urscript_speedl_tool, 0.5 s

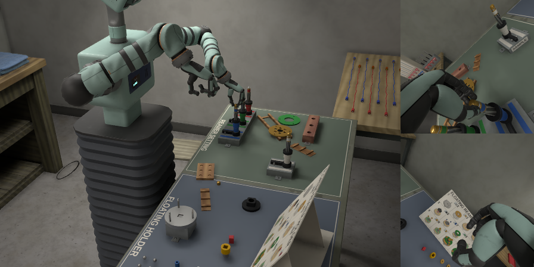R -10 560 1219, 0 100 0, 94 0 -35, 14, tips 14 21 91, 14 58 92, 5 36 62. L 128 871 1814, -1 100 0, -99 -1 15, 9, tips 13 -26 105, 20 -47 106, 6 -48 105. Base. Camera 1952, -2 49 87, 100 3 0

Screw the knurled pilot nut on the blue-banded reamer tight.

speedl(in_tool([0.002, 0.001, 0.000, 0.00, 0.00, 0.00]), a=5) # right
rq_move(209) # right
set_thumb([0.000, 0.000, 0.000]) # right
set_index([0.000, 0.000, 0.000]) # right
set_middle([0.000, 0.000, 0.000]) # right
speedl(in_tool([-0.004, -0.001, 0.001, -0.01, -0.02, 1.88]), a=5) # left
rq_move(255) # left
set_thumb([0.003, -0.022, -0.008]) # left
set_index([-0.001, 0.011, -0.005]) # left
set_middle([0.000, 0.012, -0.004]) # left
set_base([0.000, 0.000, 0.000])
